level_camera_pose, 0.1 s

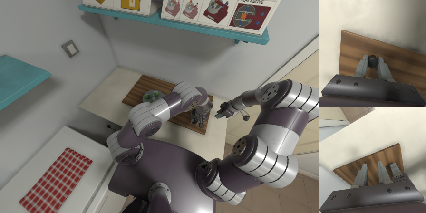R 395 636 343, -16 98 14, -61 1 -79, 30. L 256 724 332, -1 100 0, -95 -1 31, 30. Base. Head 18 57. Camera 770, 0 84 54, 100 0 0
R599659336484598514439501421030 L564681333499600500405499531030 B500500500 E500500

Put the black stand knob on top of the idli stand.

L564679333499600500405499531000
